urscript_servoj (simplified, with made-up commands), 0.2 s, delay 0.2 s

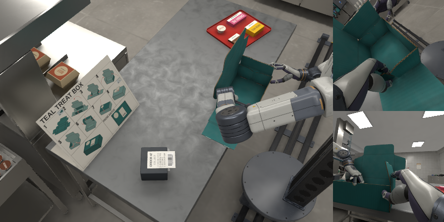R joints -29 43 -38 100 37 46 14, 300 -149 906, 57 69 -45, 69 -11 71, 62, tips 21 39 123, 17 114 120, 4 119 124, -13 117 118, -28 105 102. L joints 67 41 -114 99 -97 28 146, 409 111 862, 1 10 -99, -3 99 10, 23, tips 15 -44 122, 21 -57 121, 3 -107 124, -12 -102 122, -28 -82 109. Torso joints 861. Base. Camera 229 964 2010, 31 -50 -81, -85 -53 0
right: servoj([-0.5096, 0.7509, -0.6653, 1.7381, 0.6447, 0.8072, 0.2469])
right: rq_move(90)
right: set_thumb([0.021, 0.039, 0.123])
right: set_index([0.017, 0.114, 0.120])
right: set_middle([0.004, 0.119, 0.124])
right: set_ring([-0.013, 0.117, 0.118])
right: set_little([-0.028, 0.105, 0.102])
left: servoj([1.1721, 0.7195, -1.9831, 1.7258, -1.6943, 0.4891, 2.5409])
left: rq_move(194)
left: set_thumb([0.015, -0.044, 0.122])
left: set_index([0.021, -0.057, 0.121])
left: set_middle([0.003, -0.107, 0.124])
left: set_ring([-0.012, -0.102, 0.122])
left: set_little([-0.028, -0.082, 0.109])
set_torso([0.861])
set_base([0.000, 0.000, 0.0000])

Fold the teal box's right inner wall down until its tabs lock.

right: servoj([-0.5639, 0.8009, -0.5804, 1.8893, 0.6751, 0.5377, 0.0722])
right: rq_move(69)
right: set_thumb([0.018, 0.032, 0.125])
right: set_index([0.027, 0.119, 0.119])
right: set_middle([0.004, 0.119, 0.123])
left: servoj([1.1714, 0.7024, -1.9909, 1.7069, -1.7023, 0.5065, 2.5537])
left: rq_move(233)
left: set_thumb([0.016, -0.054, 0.118])
left: set_index([0.021, -0.050, 0.119])
left: set_middle([0.003, -0.110, 0.125])
left: set_little([-0.028, -0.083, 0.109])
